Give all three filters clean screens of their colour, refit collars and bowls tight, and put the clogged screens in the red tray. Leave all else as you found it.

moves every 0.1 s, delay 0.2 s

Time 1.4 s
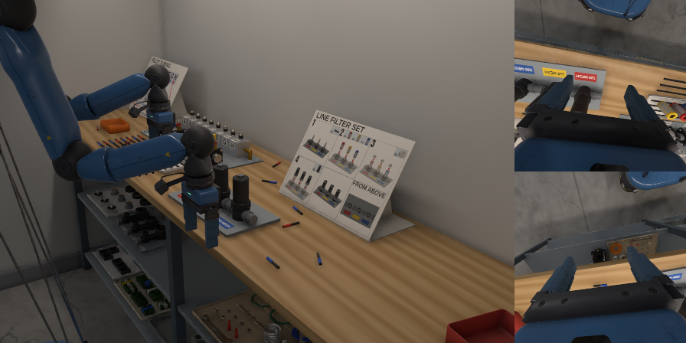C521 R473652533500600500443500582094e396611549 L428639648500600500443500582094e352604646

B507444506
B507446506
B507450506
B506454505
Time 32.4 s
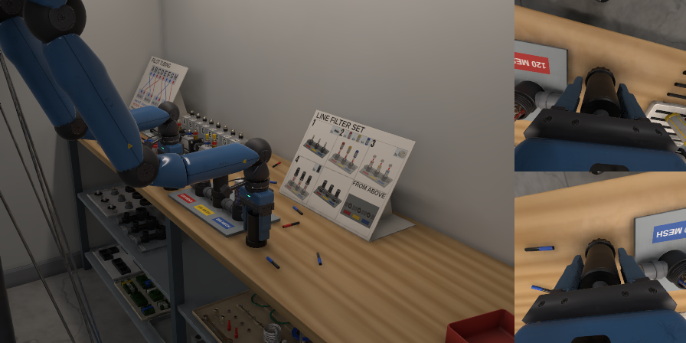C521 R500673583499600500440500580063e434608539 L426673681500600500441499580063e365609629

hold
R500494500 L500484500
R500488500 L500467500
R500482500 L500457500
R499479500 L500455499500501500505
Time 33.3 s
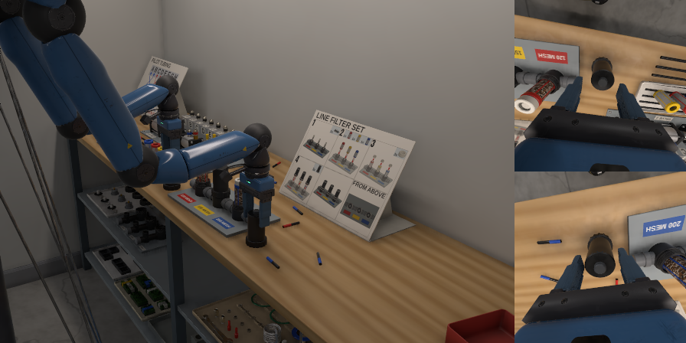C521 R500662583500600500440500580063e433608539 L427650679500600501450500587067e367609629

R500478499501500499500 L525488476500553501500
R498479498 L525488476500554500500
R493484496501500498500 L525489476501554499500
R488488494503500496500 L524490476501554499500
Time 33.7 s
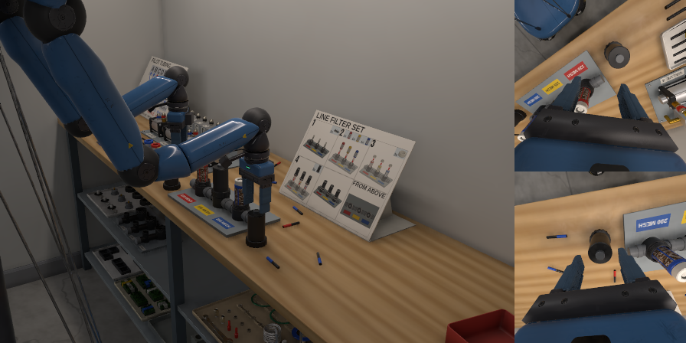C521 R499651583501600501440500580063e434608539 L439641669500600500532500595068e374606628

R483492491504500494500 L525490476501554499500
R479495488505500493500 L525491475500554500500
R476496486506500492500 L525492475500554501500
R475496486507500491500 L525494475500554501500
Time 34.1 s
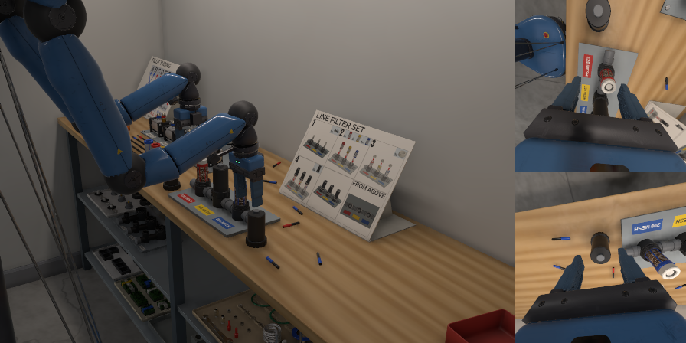C521 R494647580508600506440500580063e427611535 L449638660501600501587498549068e379605626

R476496486507500491500 L525495475500554500500
R476496486506500491500 L525497475500554500500
R475495486506500491500 L525499475500554500500
R475495486507500491500 L524500476500552500500
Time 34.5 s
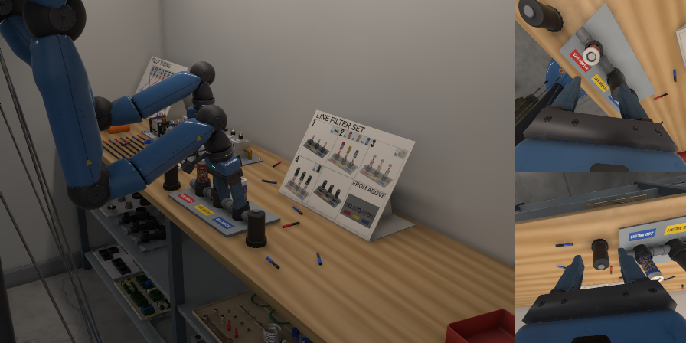C521 R483645573521596516440500580063e410615524 L460635649500600500595500469068e387601624

R475495486507500491500 L520505481500542500500
R475495486506500491500 L514511487500530499500
R476496488506500492500 L507524493499516499500
R478496489506500493500 L502536498
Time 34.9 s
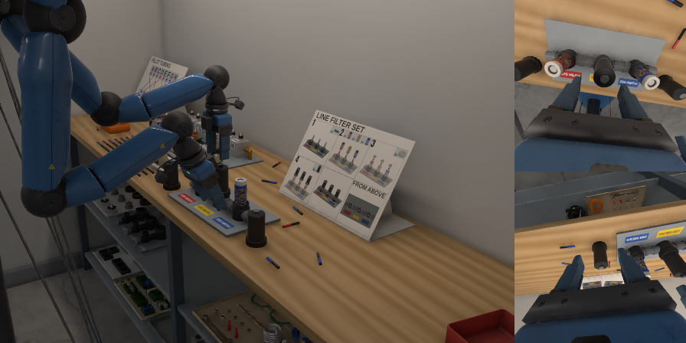C521 R471643566536590527440500580063e386613508 L471638639500600500548500412068e395596620

R482496491505500494500 L499540500500500500500
R487497493503500495500 L499539500
R491498495502500496500 L500531500
R494499496502500497500 L501521500500500499469
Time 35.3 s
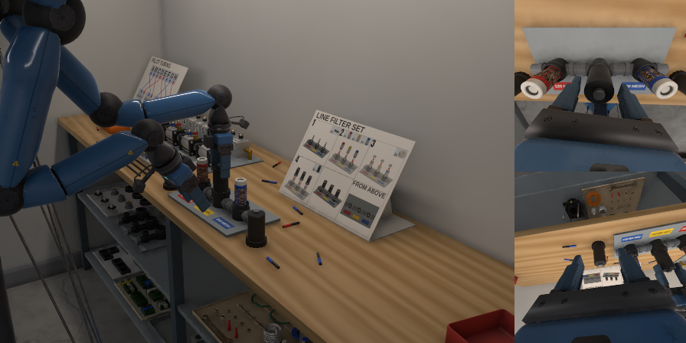C521 R463641562543584533440500580063e374608500 L471653638499600500544500410068e394596620

R497499498 L501511500
hold
hold
hold
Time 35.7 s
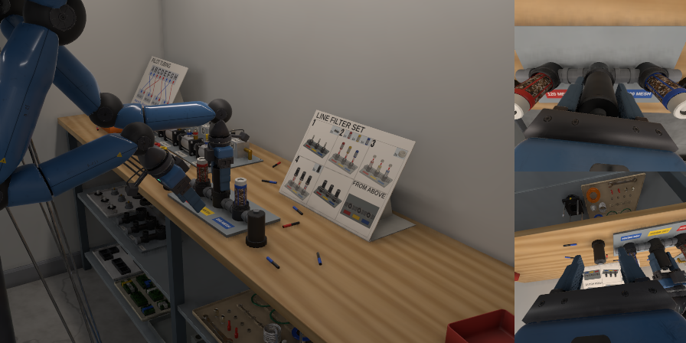C521 R461641561546582534440500580063e369605496 L471661638500600500544500410052e394597620

hold
hold
R500500499
hold
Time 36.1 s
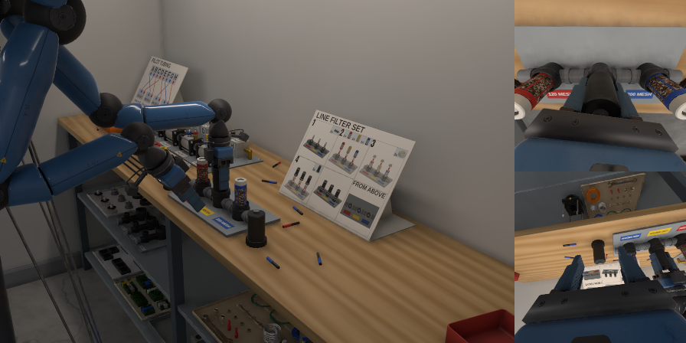C521 R461641561546582534440500580063e369605496 L471661639500600500544500410047e394597620

hold
hold
hold
R500500499
R500500498
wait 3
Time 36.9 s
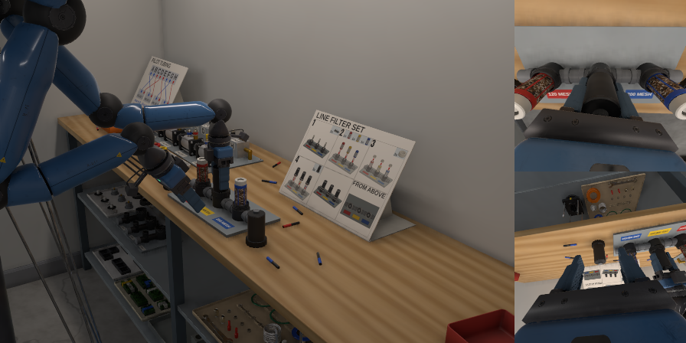C521 R461641561546582534440500580063e369605496 L471661639500600500544500410047e394597620

L500499498500475500500
L500499498500450500500
L500499498500441500500
L500499498500440500500
L500499498500441500500
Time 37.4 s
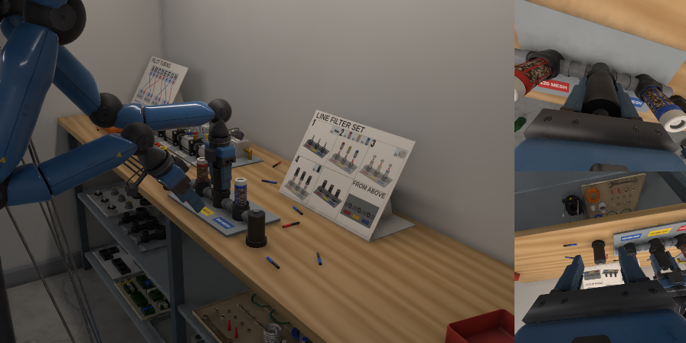C521 R461641561546582534440500580063e369605496 L471661639500600500580500441047e394597620

L500499498500441500500
L500499498500441500500
L500499498500441500500
L500499498500440500500
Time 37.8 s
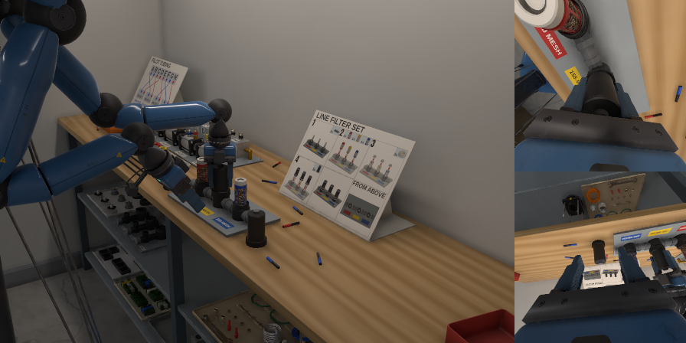C521 R461641561546582534440500580063e369605496 L471661639500600500599500515047e394597620

L500499498500440500500
L500499498500441500500
L499499498500441500500
L499499498500441500500
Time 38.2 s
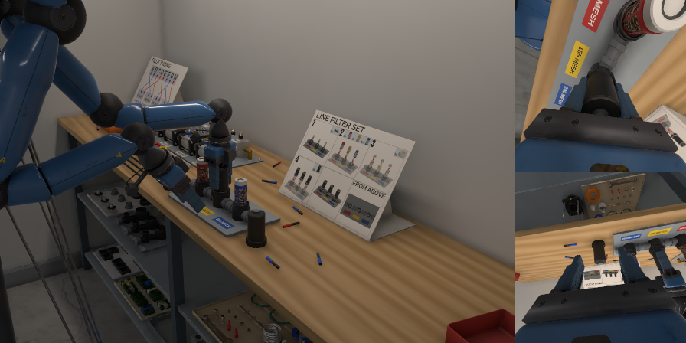C521 R461641561546582534440500580063e369605496 L471660639500600500549500587047e394597620

L499499498500441500500
L499499498500440500500
L499499498500440500500
L500499497500441500500
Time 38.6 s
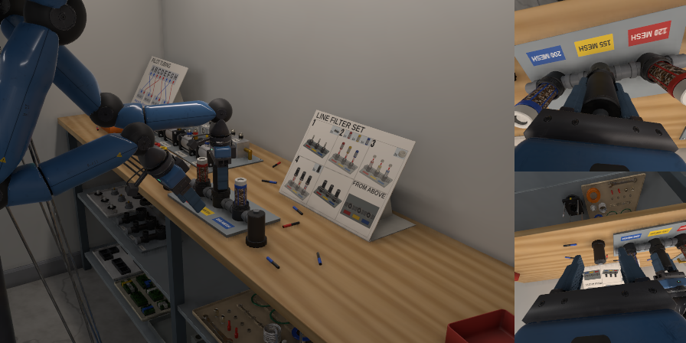C521 R461641561546582534440500580063e369605496 L471660639500600500453500588047e394597620

L500499497500441500500
L500499497500441500500
L500499497500441500500
L500499497500440500500
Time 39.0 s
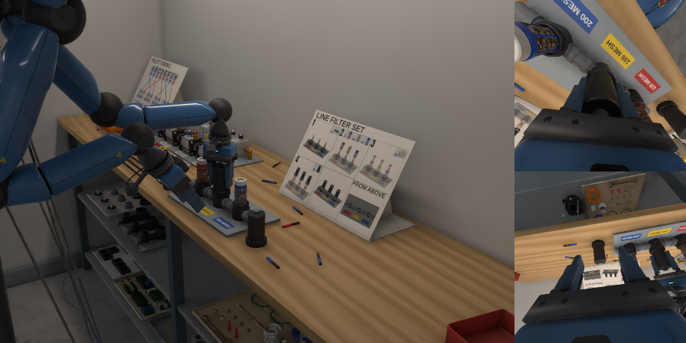C521 R461641561546582534440500580063e369605496 L471660639500600500402500518047e394596620

L500499497500440500500
L500499497500441500500
L500499497500441500500
L500499498500441500500
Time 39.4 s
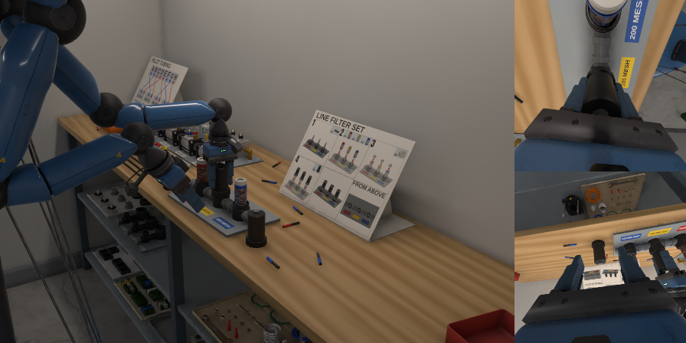C521 R461641561546582534440500580063e369605496 L471660639500600500418500443047e394597620

L500499498500445500513
L500499498500465500500
R500500500
hold
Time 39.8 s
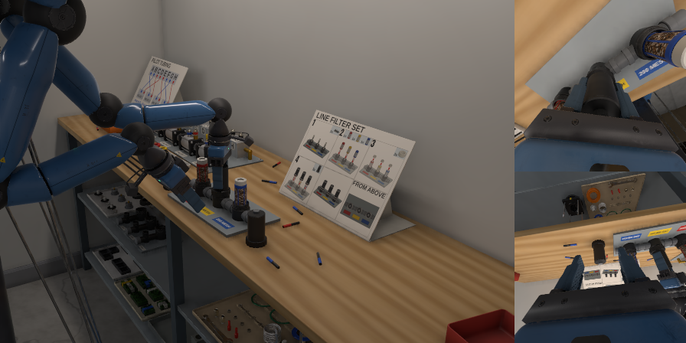C521 R461641561546582534440500580063e369605496 L471660639500600500491500400047e394597620

hold
hold
hold
L500500500
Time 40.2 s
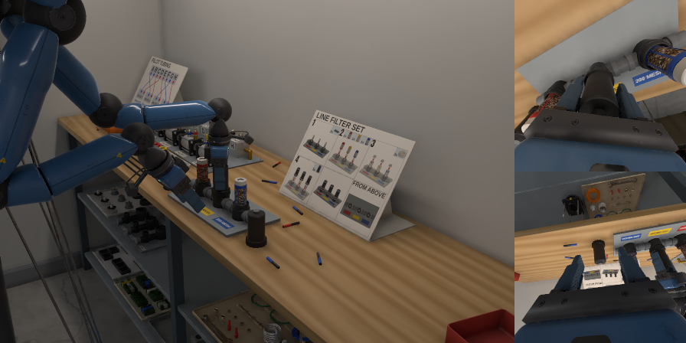C521 R461641560546582534440500580063e369605496 L471660638500600500502500400060e394597620

hold
hold
hold
L500499500500525500500
L500499500500550500500
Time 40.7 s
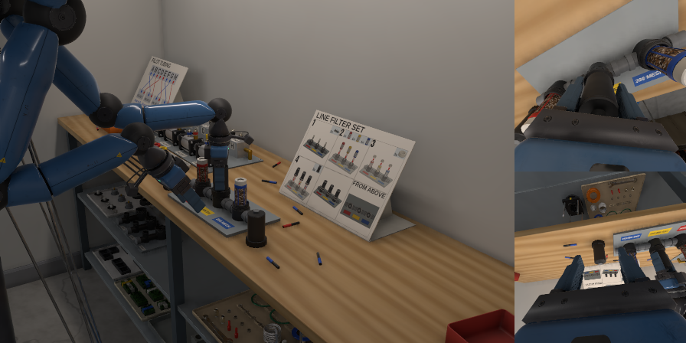C521 R461641561546582534440500580063e369605496 L471660638500600500502500400060e394597620

L500500500500557500500
L500500500500558500500
L500500500500559500500
L500500500500559500500
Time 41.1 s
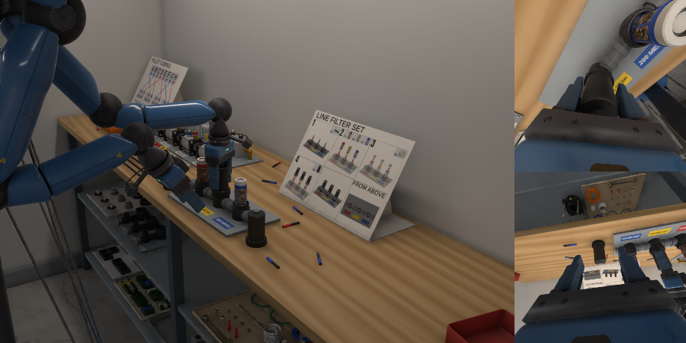C521 R461641561546582534440500580063e369605496 L471660638500600500436500423060e394597620

L500500500500558500500
L500499500500558500500
L500499500500559500500
L500500500500559500500
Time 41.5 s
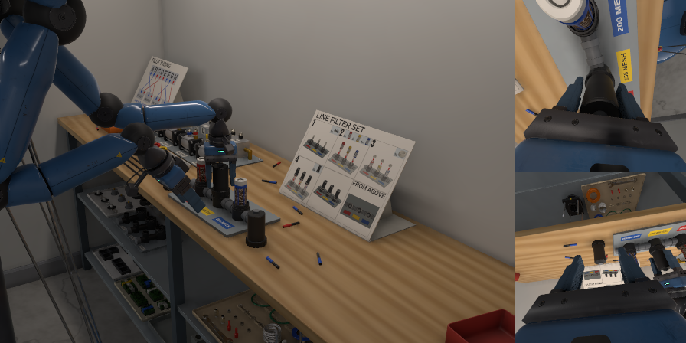C521 R461641561546582534440500580063e369605496 L471660638500600500400500491060e394597620

L500500500500558500500
L499500500500558500500
L499500500500559500500
L500500500500559500500
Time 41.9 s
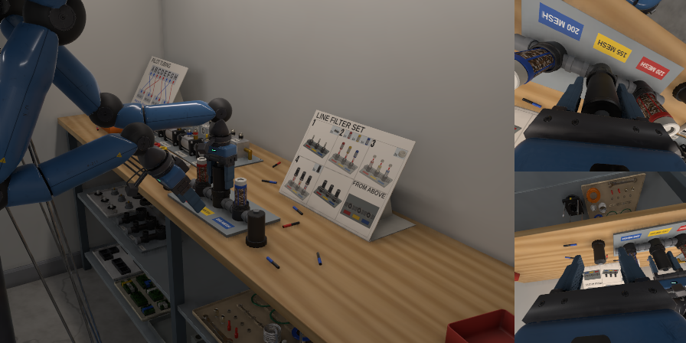C521 R461641561546582534440500580063e369605496 L471660638500600500439500579060e394597620

L500499500500559500500
L500499500501558500500
L500500500501558500500
L500500500500559500500
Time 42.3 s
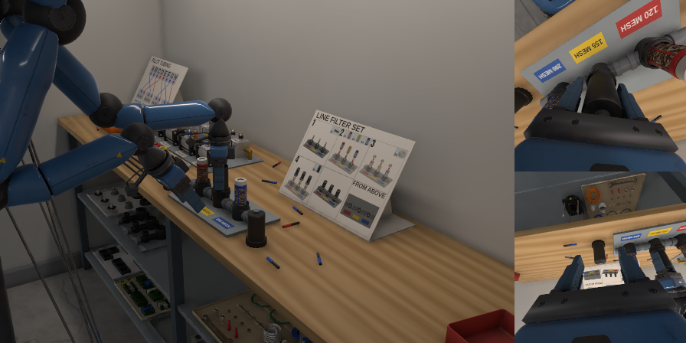C521 R461641561546582534440500580063e369605496 L471660638500600500525500597060e393597619

L500500500500559500500
L500500500500559500500
L500500500500558500500
L500499500500558500500
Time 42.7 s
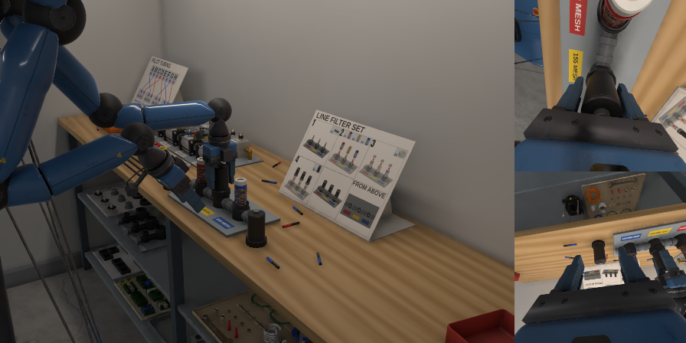C521 R461641561546582534440500580063e369605496 L471660638500600500586500551060e393597620

L500499500500559500500
L500499500500559500500
L500500500500559500500
L500500500500554500477
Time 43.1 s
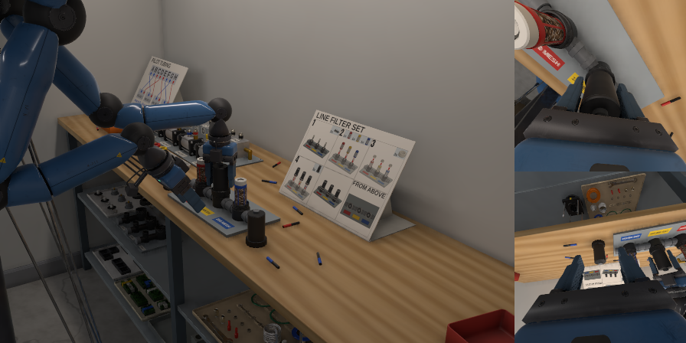C521 R461641561546582534440500580063e369605496 L471660638500600500593500464060e394597620

L500500500500533500500
L500500499500511499500
hold
L500500498500500500500
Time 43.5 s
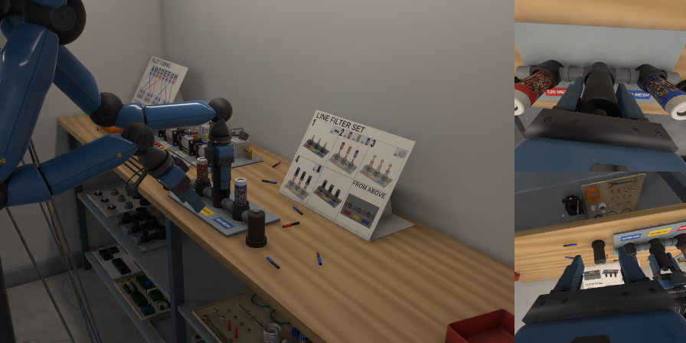C521 R461641561546582534440500580063e369605496 L471660638500600500545500411056e394596620

hold
hold
hold
hold
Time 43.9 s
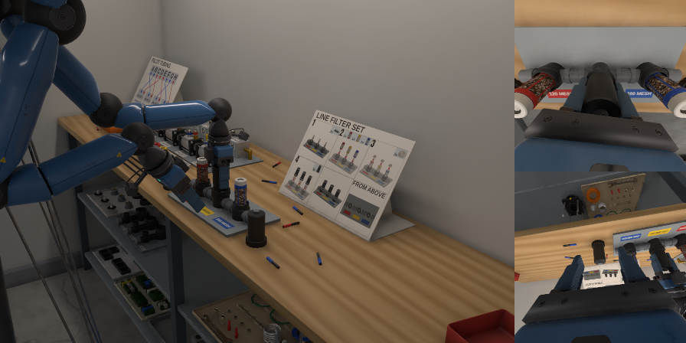C521 R461641561546582534440500580063e369605496 L471660639500600500544500410047e394597620

L500499498500475500500
L500499498500450500500
L500499498500441500500
L500499498500440500500
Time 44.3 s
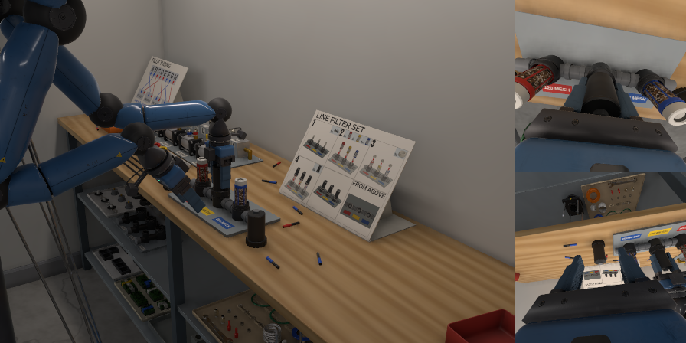C521 R461641561546582534440500580063e369605496 L471660639500600500565500424047e394597620

L500499498500440500500
L500499498500440500500
L500499498500440500500
L500499498500440500500
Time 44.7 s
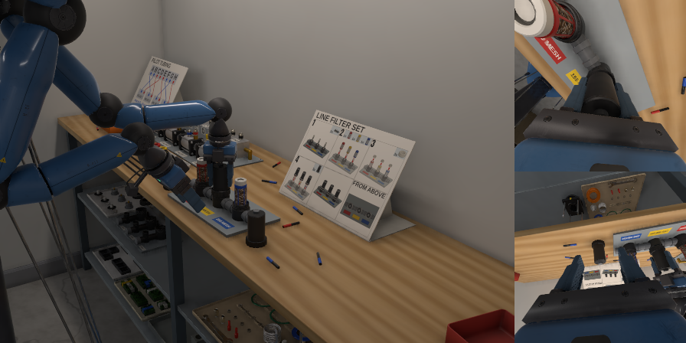C521 R461641561546582534440500580063e369605496 L471660639500600500599500515047e394597620

L500499498500441500500
L500499498500441500500
L500499498500440500500
L500499498500440500500
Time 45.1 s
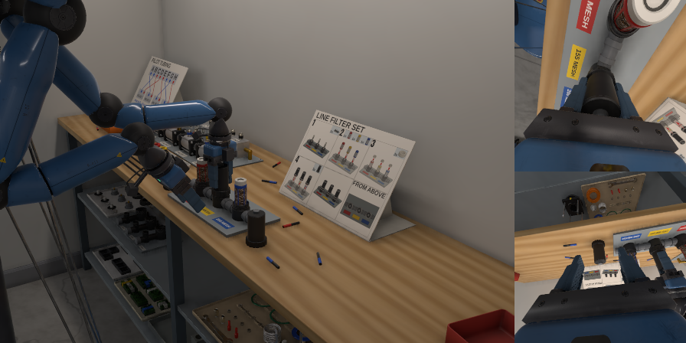C521 R461641561546582534440500580063e369605496 L471660639500600500550500586047e394597620

L500499498500440500500
L500499498500440500500
L500499498500440500500
L500499498500440500500
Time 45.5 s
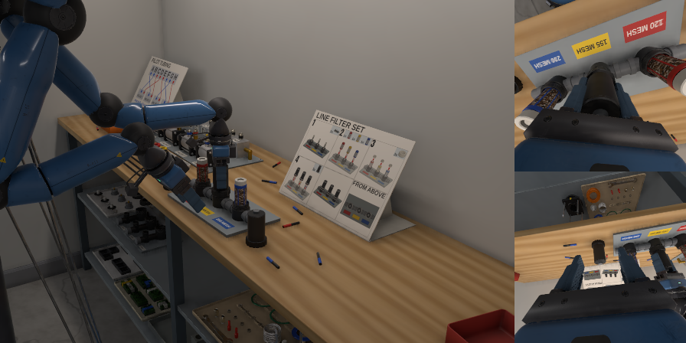C521 R461641561546582534440500580063e369605496 L471660639500600500474500597047e394597620

L500499498500440500500
L500499498500440500500
L500499498500440500500
L500499498500441500500
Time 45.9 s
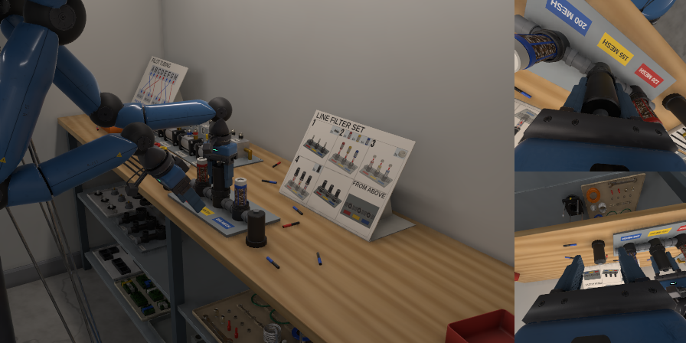C521 R461641561546582534440500580063e369605496 L471660639500600500404500529047e394597620

L500499498500440500500
L500499498500440500500
L500499498500440500500
L500499498500440500500
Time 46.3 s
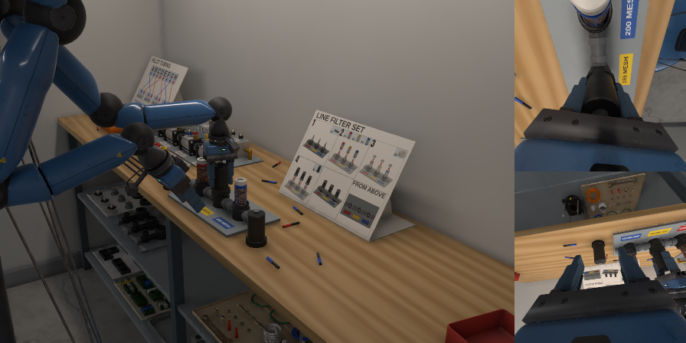C521 R461641561546582534440500580063e369605496 L471659639500600500418500443047e394597620

L500499498500440500500
L500499498500445500513
L500499498500466500500
L500499498500487500500
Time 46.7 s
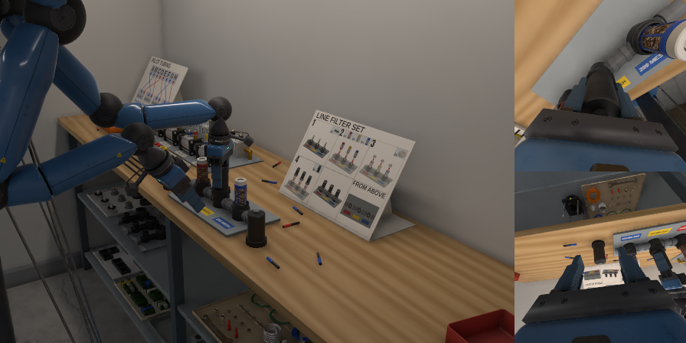C521 R461641561546582534440500580063e369605496 L471659639500600500491500400047e394597620

hold
hold
L500500499
hold
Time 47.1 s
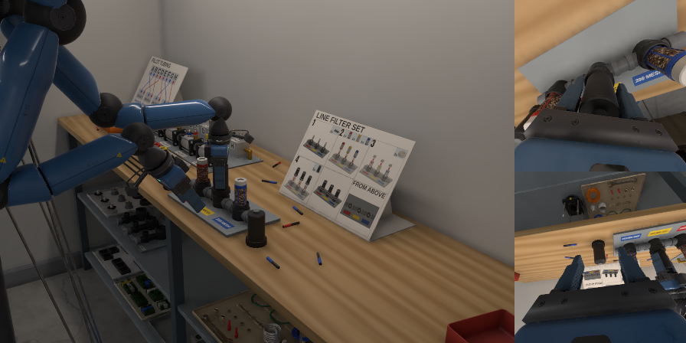C521 R461641560546582534440500580063e369605496 L471659638500600500502500400060e394597620

hold
hold
L500500500500525500500
L500500500500550500500
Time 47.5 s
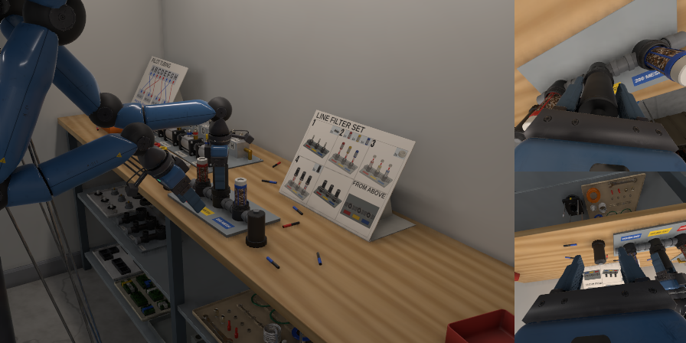C521 R461641561546582534440500580063e369605496 L471659638500600500502500400060e394597620

L500499500500558500500
L500499500500559500500
L500500500500559500500
L499500500500558500500
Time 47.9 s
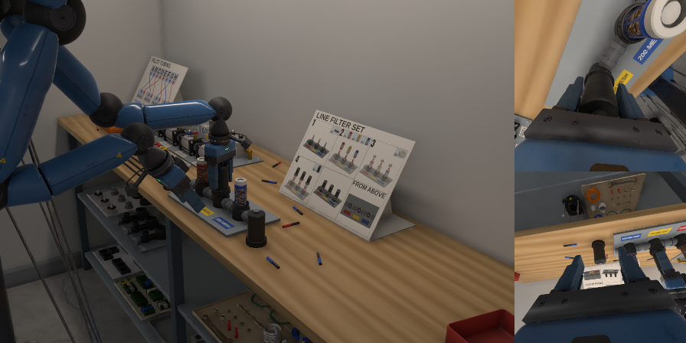C521 R461641560546582534440500580063e369605496 L471659638500600500428500431060e394597620

L499500500500558500500
L500500500500559500500
L500500500500559500500
L500499500500558500500
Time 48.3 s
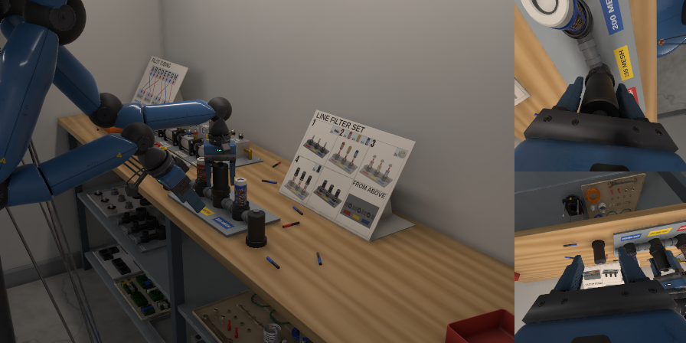C521 R461641561546582534440500580063e369605496 L471659638500600500401500513060e394597620

L500499500500558500500
L500500500500559500500
L500500500500559500500
L500500500501559500500
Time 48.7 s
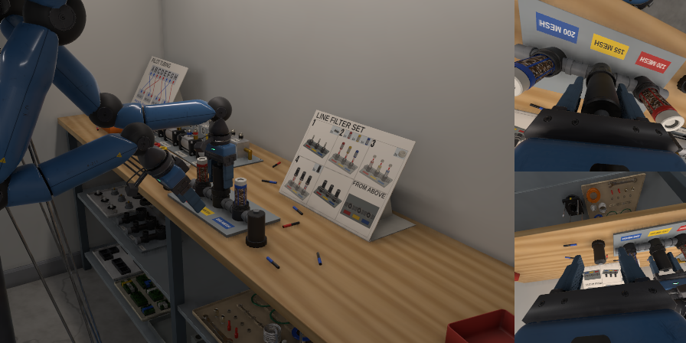C521 R461641561546582534440500580063e369605496 L471659638500600500439500579060e394597620

L500499500501558500500
L500500499500558500500
L500500500500559500500
L500500500500559500500
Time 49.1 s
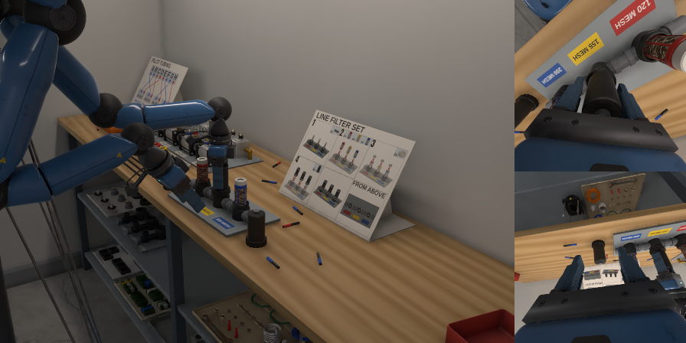C521 R461641561546582534440500580063e369605496 L471659638500600500524500597060e393597619

L499500500500559500500
L499499500500558500500
L500499500501558500500
L500500500501559500500
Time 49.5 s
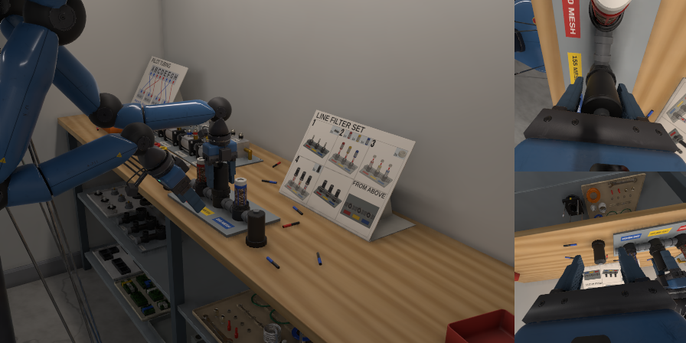C521 R461641561546582534440500580063e369605496 L471659638500600500591500541060e393597620

L500500500500559500500
L500500500500558500500
L500500500500558500500
L500500500500555500476
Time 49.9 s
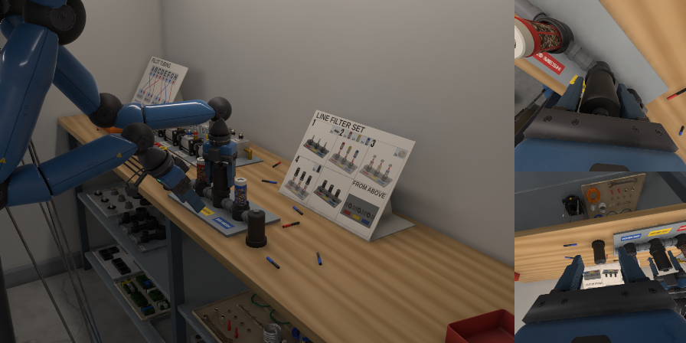C521 R461641561546582534440500580063e369605496 L471659638500600500583500445060e393597620

L500499500500534500500
hold
hold
hold
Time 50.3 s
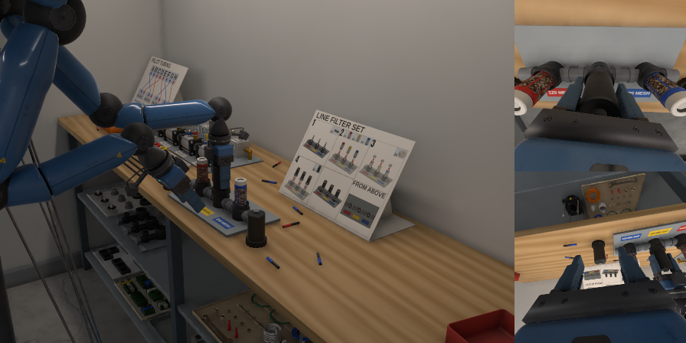C521 R461641561546582534440500580063e369605496 L471659638500600500544500410052e394597620

L500500498500500500500
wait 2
L500500498500475500500
L500500498500450500500
L500500498500442500500
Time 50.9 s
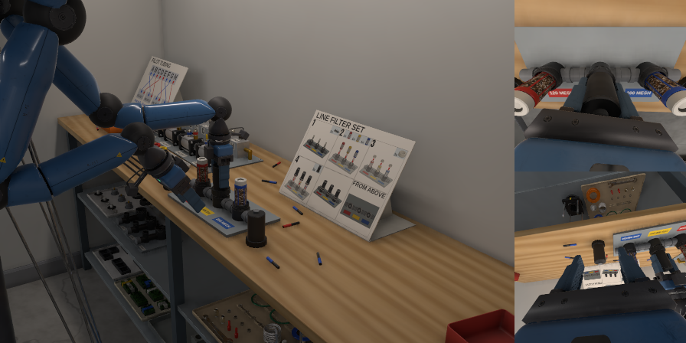C521 R461641561546582534440500580063e369605496 L471659639500600500544500410048e394597620

L500500498500441500500
L500500498500440500500
L500500498500440500500
L500500498500440500500
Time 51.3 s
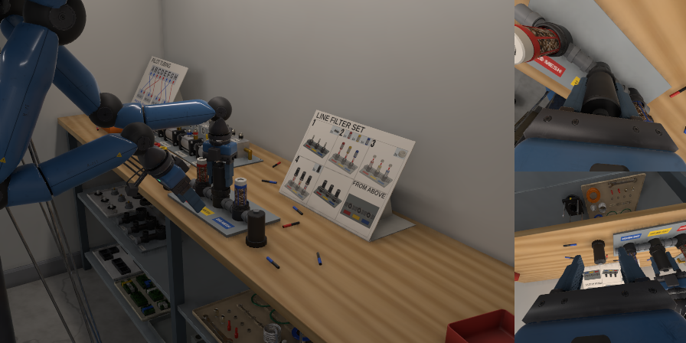C521 R461641561546582534440500580063e369605496 L471659639500600500598500481048e394597620

L500499498500441500500
L500499498500441500500
L500499498500440500500
L500499498500440500500
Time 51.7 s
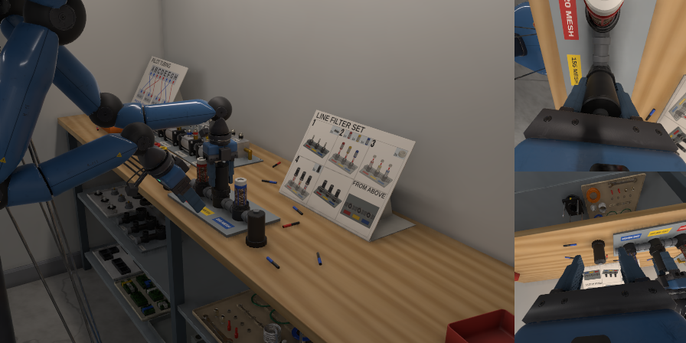C521 R461641561546582534440500580063e369605496 L471659639500600500576500565048e394597620

L499499498500441500500
L499500498500441500500
L499500498500440500500
L499500498500440500500
